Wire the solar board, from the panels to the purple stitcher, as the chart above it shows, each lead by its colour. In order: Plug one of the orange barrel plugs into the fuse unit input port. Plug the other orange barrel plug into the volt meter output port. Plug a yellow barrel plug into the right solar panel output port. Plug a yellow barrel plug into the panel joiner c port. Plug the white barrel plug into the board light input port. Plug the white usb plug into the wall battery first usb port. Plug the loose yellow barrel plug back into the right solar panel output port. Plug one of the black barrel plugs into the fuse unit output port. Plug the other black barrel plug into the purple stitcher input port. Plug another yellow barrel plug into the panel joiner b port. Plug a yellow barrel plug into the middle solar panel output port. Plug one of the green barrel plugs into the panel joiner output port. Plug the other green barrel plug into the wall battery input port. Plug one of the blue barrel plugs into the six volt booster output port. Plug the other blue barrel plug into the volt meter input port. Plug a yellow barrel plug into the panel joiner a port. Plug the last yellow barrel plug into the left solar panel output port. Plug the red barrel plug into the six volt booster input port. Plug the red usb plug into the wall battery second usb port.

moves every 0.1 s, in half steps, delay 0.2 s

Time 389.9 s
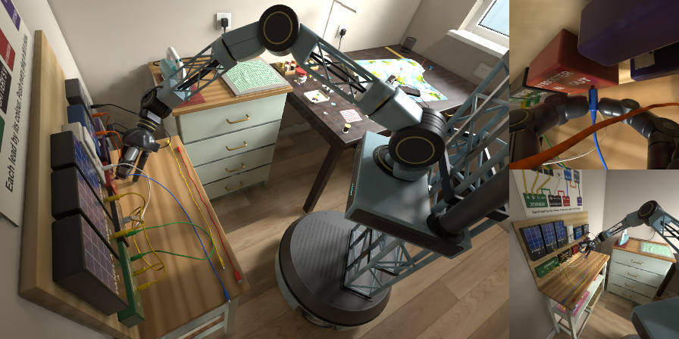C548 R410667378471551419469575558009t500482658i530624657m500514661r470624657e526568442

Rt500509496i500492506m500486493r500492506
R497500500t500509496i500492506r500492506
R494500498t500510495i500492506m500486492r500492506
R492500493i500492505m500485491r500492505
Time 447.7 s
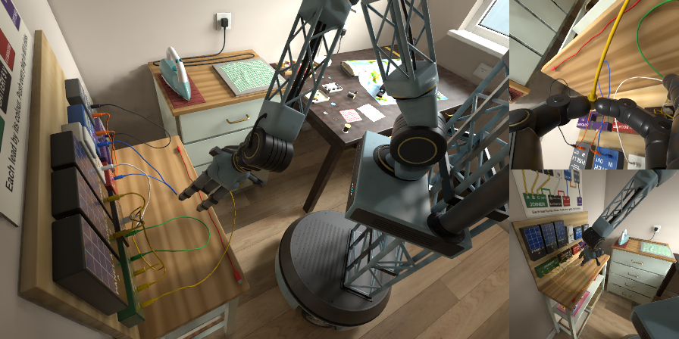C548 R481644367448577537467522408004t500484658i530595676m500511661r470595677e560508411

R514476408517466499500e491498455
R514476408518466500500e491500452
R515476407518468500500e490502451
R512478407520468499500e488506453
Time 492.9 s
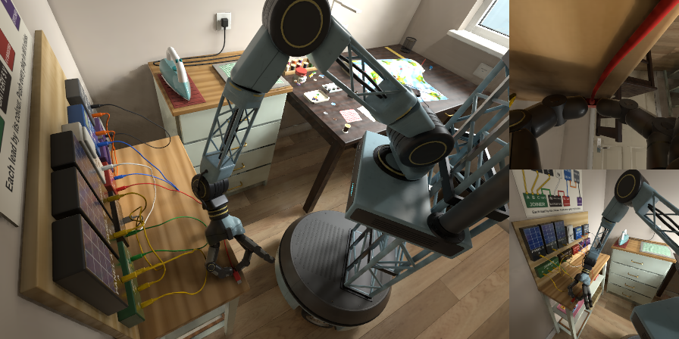C548 R506694317533568435589502546009t500480657i530609669m500512660r470607671e525542387

R500476503t500513494i500495503m500481488
R498468506t500509496i500494503m500486492r500503498
R496464507t500507497i500496502m500489494r500503498
R496464507i500497501
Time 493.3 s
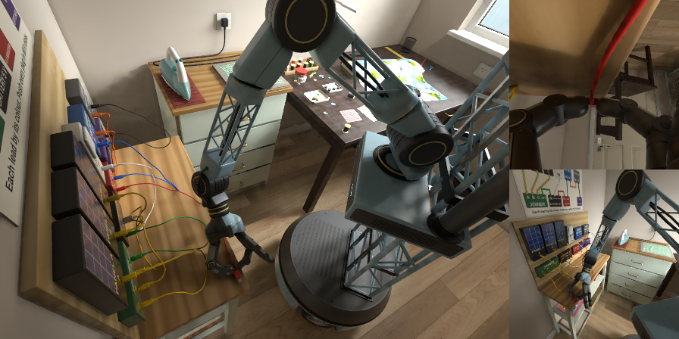C548 R506691318533568435589501546008t500481658i530604672m500512660r470603673e526540387

R498470506i500497501r500504497
R499484504t500507496
R499494502i500496502r500505497
hold
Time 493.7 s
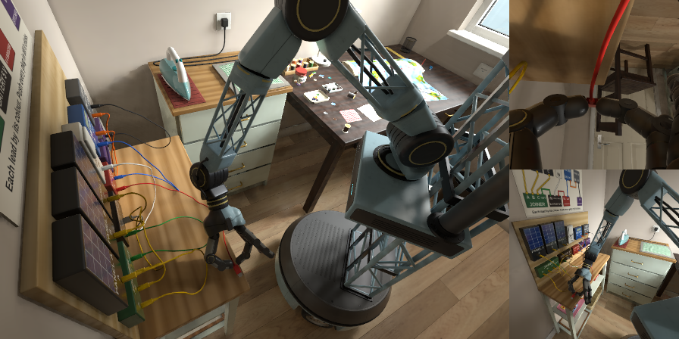C548 R505684319533568435589502546008t500481658i530598675m500512660r470602674e531534387

hold
Ri500508495r500505497
Ri500513493r500505497
Ri500513493r500505497
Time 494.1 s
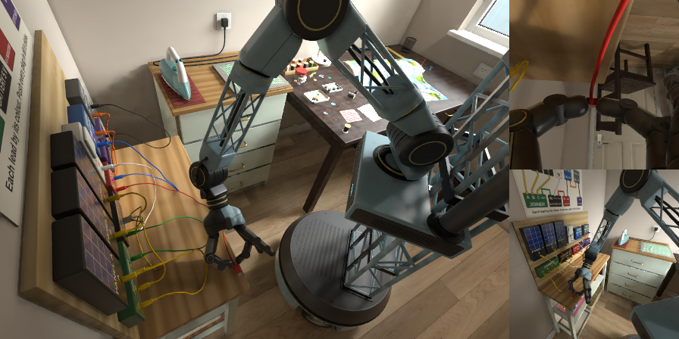C548 R505684319533568435589501546008t500481658i530596676m500512660r470607671e531534387

Ri500512492r500505497
Ri500512492r500505496
Ri500512491r500505496
Ri500511491r500507494
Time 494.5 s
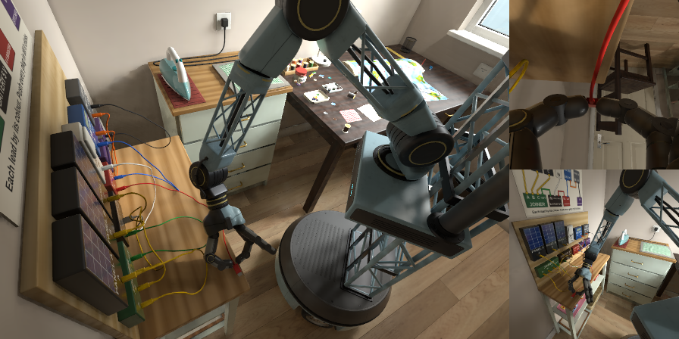C548 R505684319533568435589501546008t500481658i530611667m500512660r470612668e531534387

Ri500509492r500509493
hold
hold
R499494504
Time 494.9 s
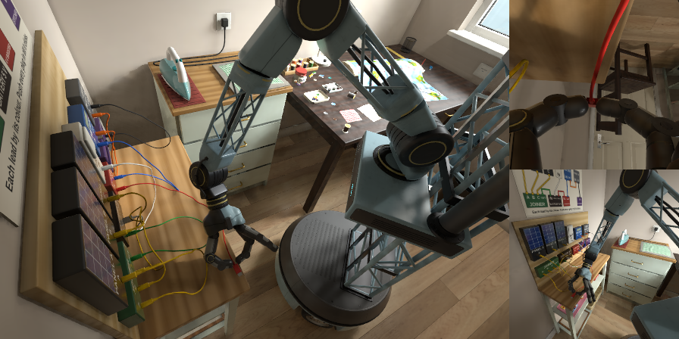C548 R505684319533568435589501546008t500481658i530624657m500512660r470621660e531534387

R495484512503504500500
R492472522506510500500
R488462529508514499500
R483456538510518501500
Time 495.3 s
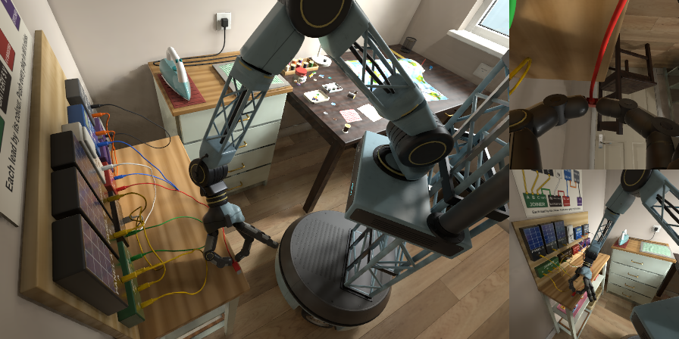C548 R504680321531569435590500543008t500481658i530626655m500512660r470623659e533530387

R479454543513522501500
R476462543514526502500
R473470540514528502500
R473480537514532502500
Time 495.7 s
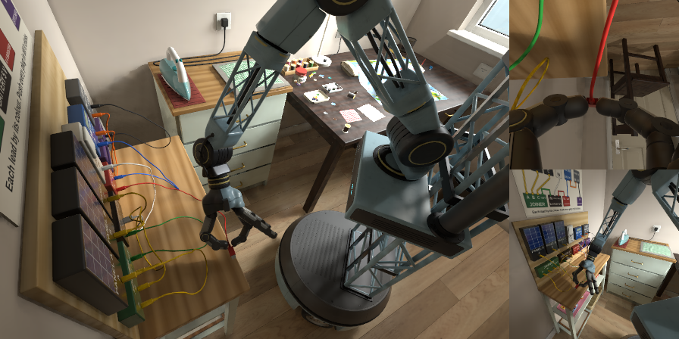C548 R500672329521574437595498530008t500481658i530626655m500512660r470623659e540522388

R473486534514534502500
R474490533513534503500
R471490533510536504500
R473490534509536505500
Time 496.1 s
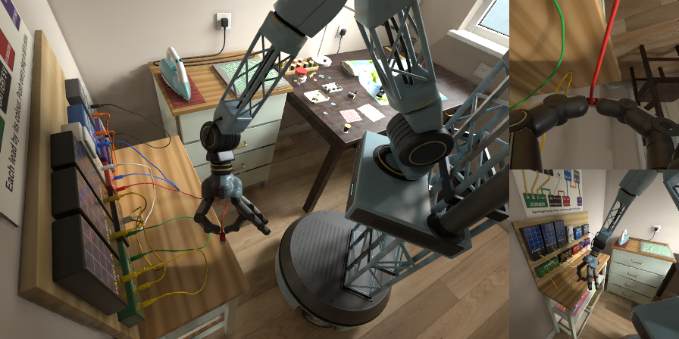C548 R493668338503581442600498503008t500481658i530626655m500512660r470623659e550513388

R473490534509536505500
R473490534506536505500
R471490533503536505500e520486520
R473492534502536507500
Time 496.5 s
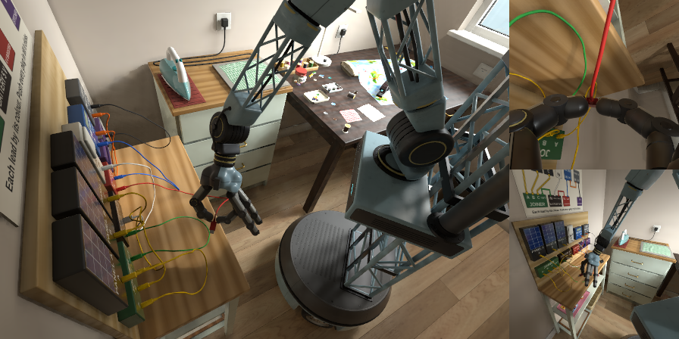C548 R486666346485584448597502475008t500481658i530626655m500512660r470622659e556508389

R472492532502536507500
R469492529501538508500
R468492528498536509500e509496535
R468496525496532510500e502500525
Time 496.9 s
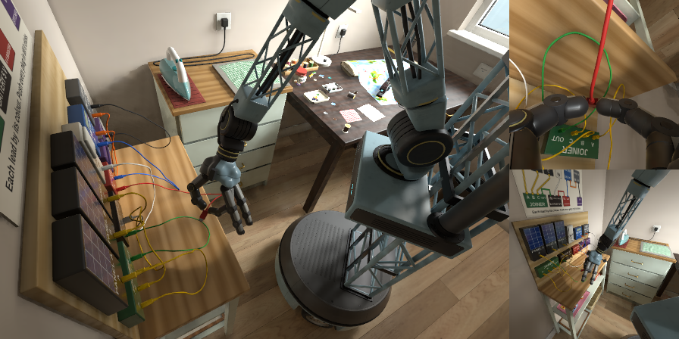C548 R479664353468583455586506450008t500481658i530626655m500512660r470622659e559506394

R467500519495530509500e496502486
R464502511495528509500e491504455
R458502509495528509500e487508448
R452504509494528510500
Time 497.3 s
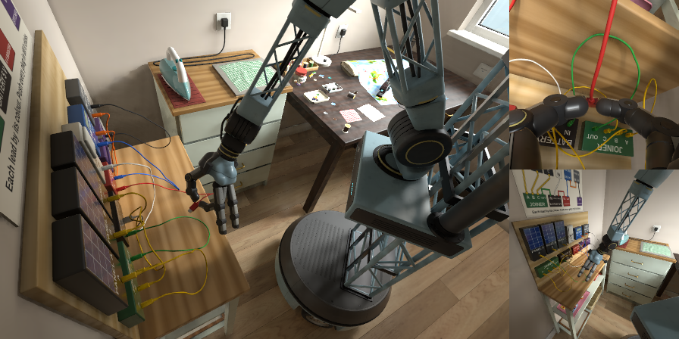C548 R472664357454580461572508431008t500481658i530626655m500512660r470622659e558507393

R449506506491530513500
R445508505490532515500
R441510501491530513500
R438512499491524511500
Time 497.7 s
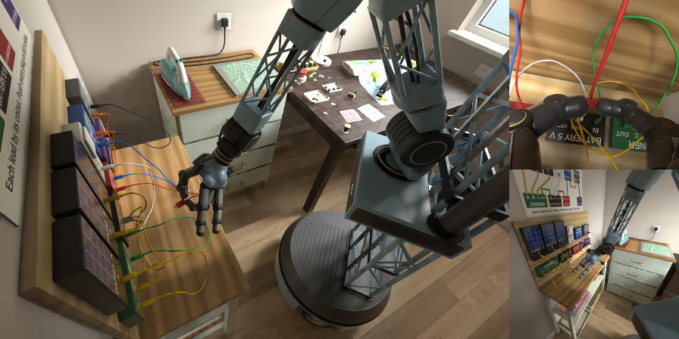C548 R463665359442574467557508418008t500481658i530626655m500512660r470622659e555509386

R434512493492518509500
R434510490496512507500
R437508487499506504500
R441504491
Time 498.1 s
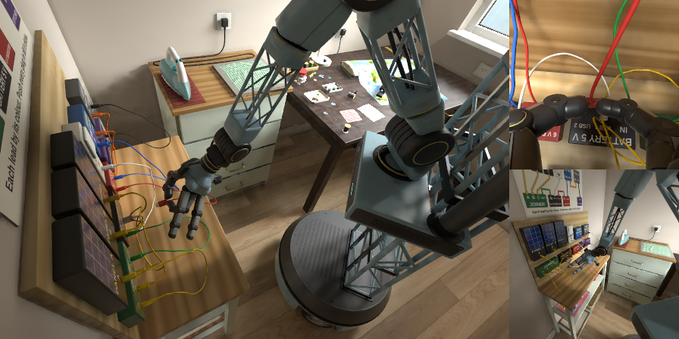C548 R449668358432568473542506410008t500481658i530626655m500512660r470622659e548515378

R453502499
R463498503
R476498503
R487500502
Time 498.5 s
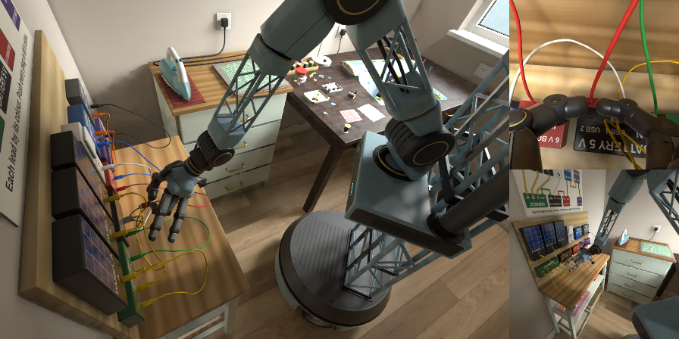C548 R437668357431567474541506409008t500481658i530626655m500512660r470622659e542521377

R494498500499500502500
hold
hold
hold
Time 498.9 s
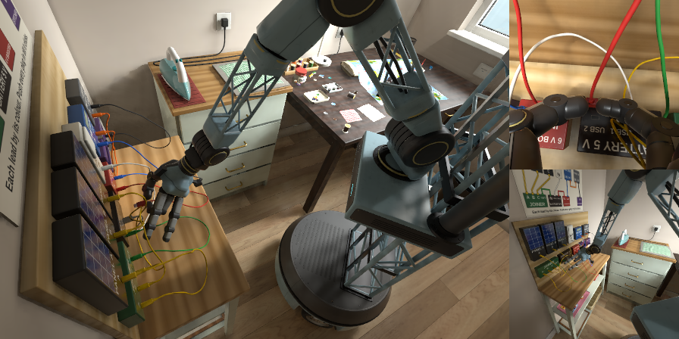C548 R435668358431567473541506409008t500481658i530626655m500512660r470622659e541522378

R497496497
R494492495
R488486489501502498500
R483482486503502497500
R480484483
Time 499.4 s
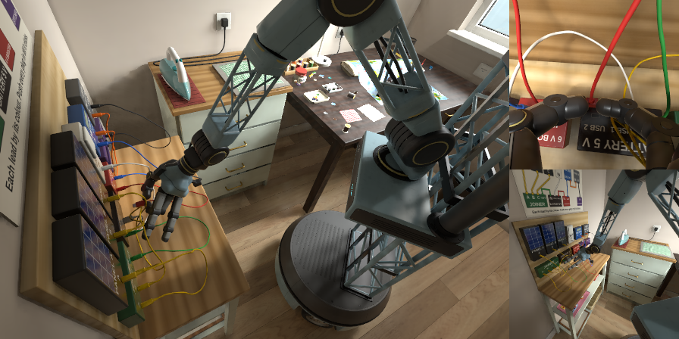C548 R434668357431567473541506409008t500481658i530626655m500512660r470622659e541522378

R479490487
R485496493
R491496495
hold
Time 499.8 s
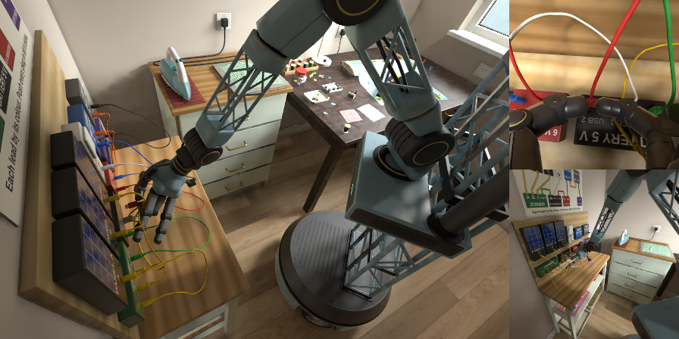C548 R430665354431568475540506409008t500481658i530626655m500512660r470622659e542521377

R498500499
R500500500500502500500
R500500500
hold
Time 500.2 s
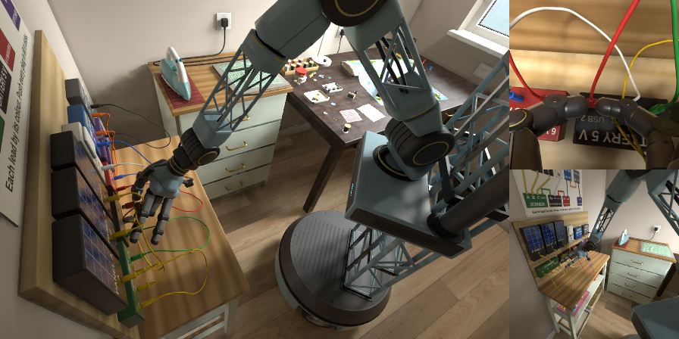C548 R429664353431568475540506408008t500481658i530626655m500512660r470622659e542522376

hold
hold
R500500500498498499500
R497500500494496498500
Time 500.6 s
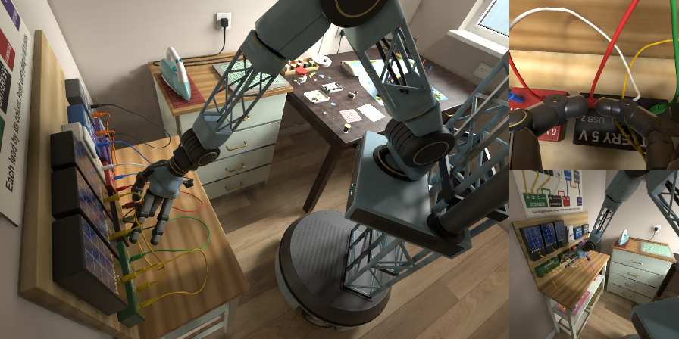C548 R429664353431568475539506408008t500481658i530626655m500512660r470622659e542522376

R494498500493496496500
R493498499493496496500
R493498496
R490498496
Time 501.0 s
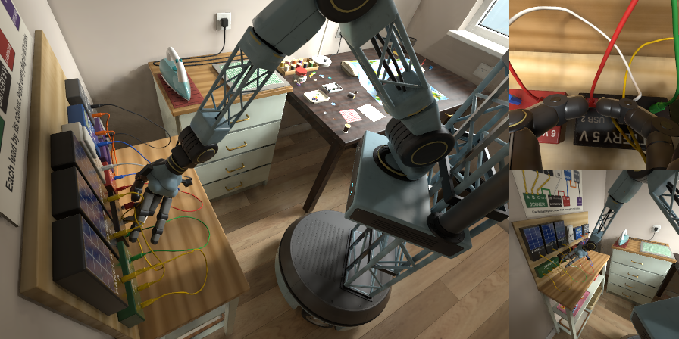C548 R428664353433569471542502409008t500481658i530626655m500512660r470622659e540522384

hold
R494500498
hold
R497500497
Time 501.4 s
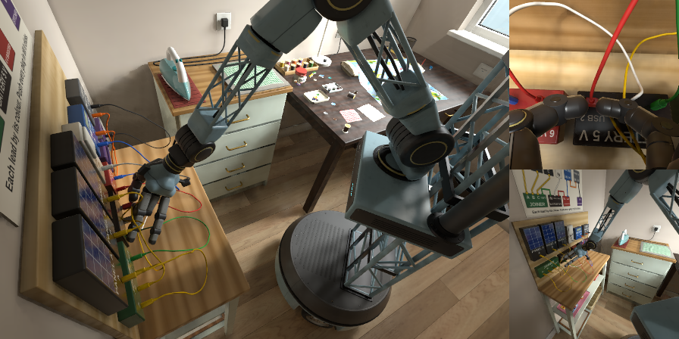C548 R427664353434568470542501409008t500481658i530626655m500512660r470622659e540523385

hold
hold
R497500497497498500500
R495500496
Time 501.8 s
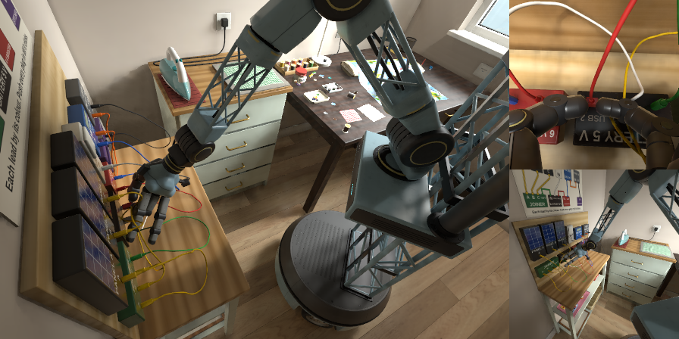C548 R427664353434568470542501409008t500481658i530626655m500512660r470622659e540523385

R491502495497498500500
R488502492r500504496
R485502493
R484502491r500504496
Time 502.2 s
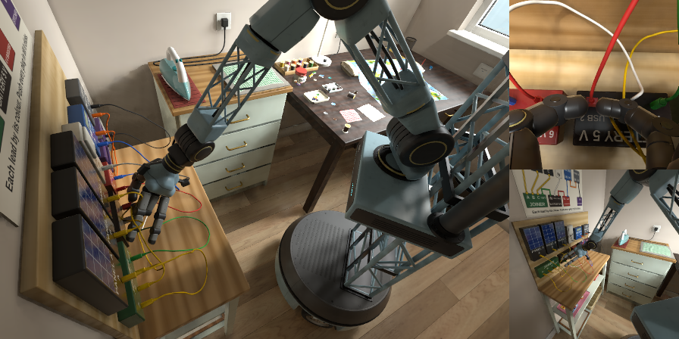C548 R426664352434568468543499410008t500481658i530626655m500512660r470623659e539524387

R485502490r500504496
hold
R492502493
R498500496
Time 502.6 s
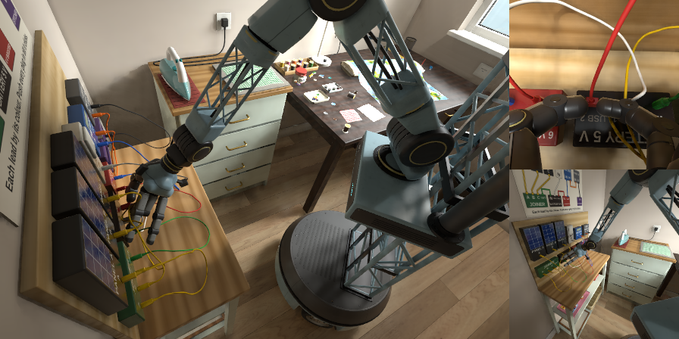C548 R425664352434568468543499410009t500481658i530626655m500513660r470623658e539524387

R501500498
R501500498
hold
hold
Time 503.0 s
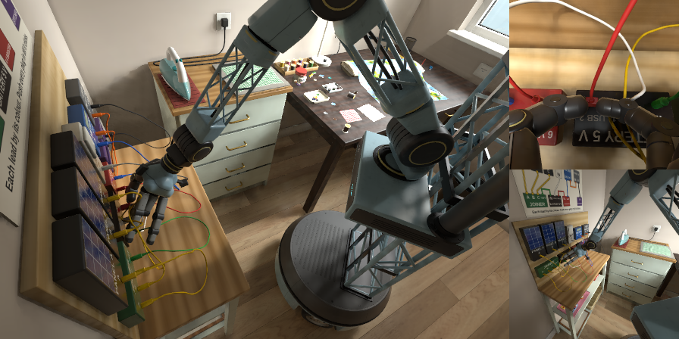C548 R426664352434568468543499410008t500481658i530626655m500512660r470624658e539524387

R501500498
hold
R497502497
R494502495r500504496
R490502494
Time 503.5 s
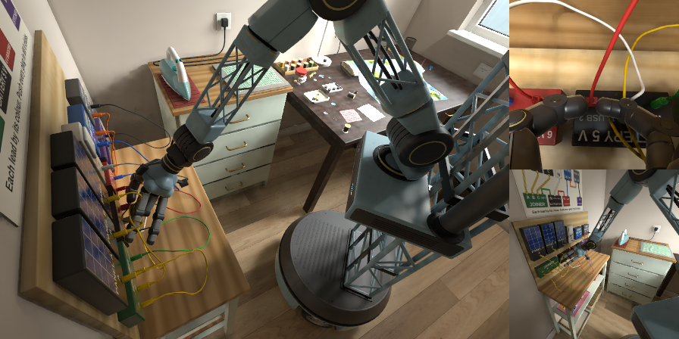C548 R426664352434568468543499410008t500480658i530626655m500512660r470624658e539524387

R487502491
Rr500504496
hold
R495502496r500504496
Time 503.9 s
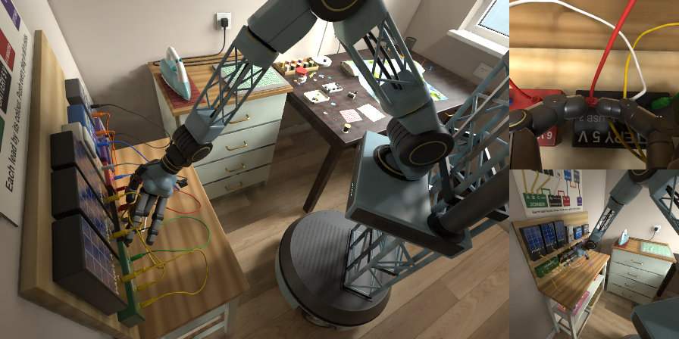C548 R425664352434568468543499410008t500480658i530626655m500512660r470624657e538524387

R500500497
R503500500
R504500501
hold
hold
